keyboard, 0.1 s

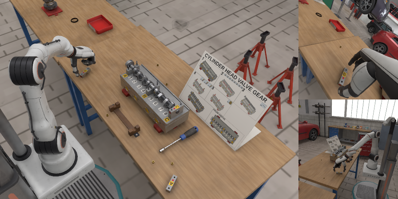R -388 1127 1216, 1 100 0, 54 0 84, 65, tips 22 8 177, 21 125 178, 9 62 105, -14 57 94, -30 55 85. Base. Camera 1178, 0 76 65, 100 0 0

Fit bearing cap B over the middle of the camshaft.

> a1 f6 x8 thumb 0 5 0 index 0 -5 0
